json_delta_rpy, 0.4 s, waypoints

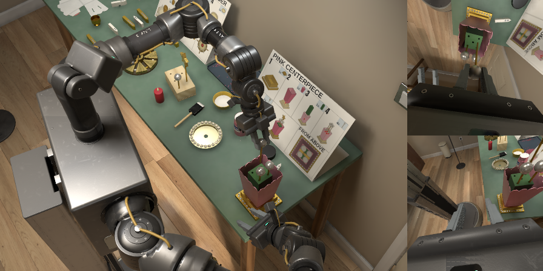R 374 -170 270, -26 78 -57, 95 31 0, 45. L 510 8 341, 7 -36 -93, 98 20 0, 25. Base. Camera 90 -694 1565, 18 54 -82, 92 -40 -6

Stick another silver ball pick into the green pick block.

{"right": {"position": {"x": 0.1, "y": 0.1, "z": 0.0}}, "left": {"position": {"x": 4.3, "y": -0.3, "z": -44.4}, "grip": 0.20}, "base": {"forward": 0.1, "left": 0.0, "turn_left": 0.0}}
